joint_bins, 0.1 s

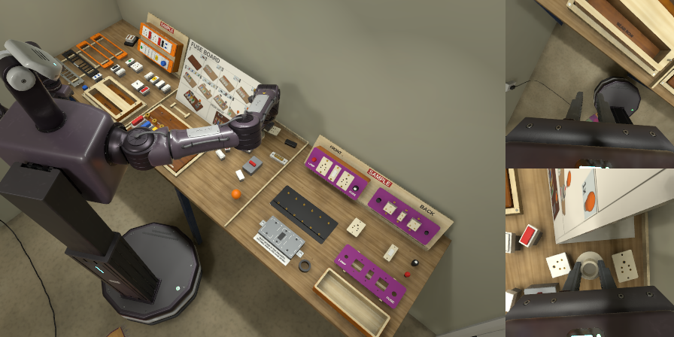R joints 90 69 -113 70 -59 20 35, 506 -486 72, 14 22 -97, 86 -50 1, 29. L joints 108 70 -120 111 -76 1 -51, 420 343 131, 0 1 -100, 0 -100 -1, 24. Torso joints 808. Base. Camera -430 -647 1270, 52 10 -85, 20 -98 0

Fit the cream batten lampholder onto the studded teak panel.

135 141 132 147 119 120 132 0 128 128 128 128 128 128 128 56 128 128 128 128
